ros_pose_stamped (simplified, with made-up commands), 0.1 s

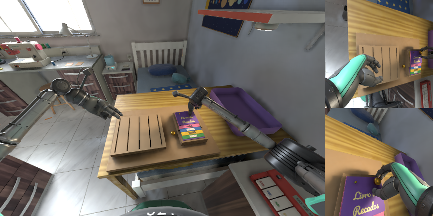R 566 -189 85, -1 0 -100, 93 -38 -1, 35, tips 15 22 125, 24 73 126, 7 70 125, -10 41 59, -22 40 53. L 451 194 188, -38 -81 -45, -67 -9 73, 21, tips 11 -37 124, 21 -80 125, 4 -67 125, -10 -40 66, -22 -39 59. Base. Head -2 41. Camera 104 -2 556, 73 -2 -69, -3 -100 0
right_pose: {position: {x: 0.5658, y: -0.1893, z: 0.0852}, orientation: {x: -0.830, y: -0.558, z: 0.004, w: 0.001}}
right_gripper: {position: 0.0348}
right_thumb: {thumb_x: 0.0146, thumb_y: 0.0218, thumb_z: 0.1246}
right_index: {index_x: 0.0241, index_y: 0.0729, index_z: 0.1256}
right_middle: {middle_x: 0.0067, middle_y: 0.0703, middle_z: 0.1252}
right_ring: {ring_x: -0.0096, ring_y: 0.0407, ring_z: 0.0592}
right_little: {little_x: -0.0218, little_y: 0.0402, little_z: 0.0530}
left_pose: {position: {x: 0.4513, y: 0.1936, z: 0.1879}, orientation: {x: 0.738, y: -0.425, z: 0.045, w: 0.522}}
left_gripper: {position: 0.0212}
left_thumb: {thumb_x: 0.0112, thumb_y: -0.0371, thumb_z: 0.1245}
left_index: {index_x: 0.0210, index_y: -0.0802, index_z: 0.1254}
left_middle: {middle_x: 0.0038, middle_y: -0.0665, middle_z: 0.1254}
left_ring: {ring_x: -0.0098, ring_y: -0.0399, ring_z: 0.0659}
left_little: {little_x: -0.0215, little_y: -0.0386, little_z: 0.0593}
base: {forward: 0.0000, left: 0.0000, turn_left: 0.000}
head: {pan: -0.030, tilt: 0.711}

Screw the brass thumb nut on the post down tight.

right_pose: {position: {x: 0.5649, y: -0.1912, z: 0.0858}, orientation: {x: -0.674, y: -0.739, z: 0.002, w: 0.004}}
right_gripper: {position: 0.0347}
right_thumb: {thumb_x: 0.0147, thumb_y: 0.0221, thumb_z: 0.1246}
right_index: {index_x: 0.0232, index_y: 0.0728, index_z: 0.1251}
right_middle: {middle_x: 0.0067, middle_y: 0.0714, middle_z: 0.1252}
right_ring: {ring_x: -0.0096, ring_y: 0.0399, ring_z: 0.0638}
right_little: {little_x: -0.0209, little_y: 0.0394, little_z: 0.0563}
left_pose: {position: {x: 0.4512, y: 0.1932, z: 0.1880}, orientation: {x: 0.738, y: -0.425, z: 0.044, w: 0.522}}
left_thumb: {thumb_x: 0.0111, thumb_y: -0.0371, thumb_z: 0.1245}
left_index: {index_x: 0.0203, index_y: -0.0798, index_z: 0.1254}
left_middle: {middle_x: 0.0038, middle_y: -0.0665, middle_z: 0.1255}
left_ring: {ring_x: -0.0098, ring_y: -0.0400, ring_z: 0.0659}
left_little: {little_x: -0.0211, little_y: -0.0386, little_z: 0.0600}
base: {forward: 0.0000, left: 0.0001, turn_left: 0.000}
